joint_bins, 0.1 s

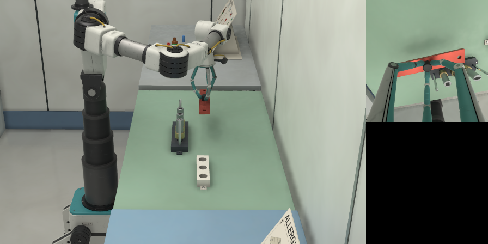R joints 84 36 -84 101 -96 92 20, 483 -69 147, 1 1 -100, -71 -70 -1, 19, tips 0 -14 198, 13 8 199, -15 9 199. Torso joints 399. Base. Camera 385 -2270 1109, 0 90 -44, 100 0 0

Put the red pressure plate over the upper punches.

129 140 130 139 131 130 128 34 128 128 128 128 128 128 128 128 128 128 128 128 128
